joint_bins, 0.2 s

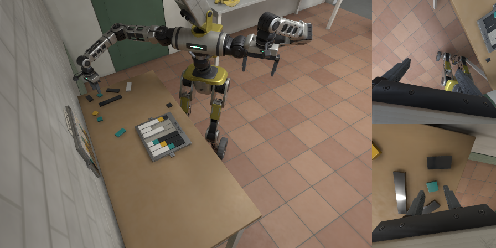R joints 55 90 -68 76 93 -77 2, 334 -613 53, 0 0 -100, -30 -95 1, 46. L joints 170 67 -132 107 -54 115 -143, 301 349 377, 0 0 -100, 0 -100 0, 110. Torso joints 414. Base. Camera 1160 377 975, -60 -27 -75, -36 93 -5

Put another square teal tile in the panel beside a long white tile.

126 127 127 128 128 131 128 106 128 128 128 128 128 128 128 255 128 128 128 128
